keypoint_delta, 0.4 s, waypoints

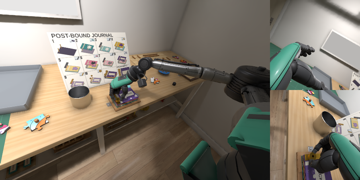R -29 383 371, 1 100 -1, -100 1 -2, 7, tips 14 32 124, 17 62 125, 6 45 69, -10 42 62, -21 40 56. L -470 154 -114, 17 14 98, 89 41 -21, 96, tips 15 12 123, 21 -106 124, 4 -106 125, -13 -107 122, -28 -104 102. Base. Head -37 29. Camera 440, 10 64 76, 99 -15 0

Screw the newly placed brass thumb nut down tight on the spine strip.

R500500499507499501493499501t501495500i498505500m500500499r500500500l500500500 L500500500500500501500499501 B500500500
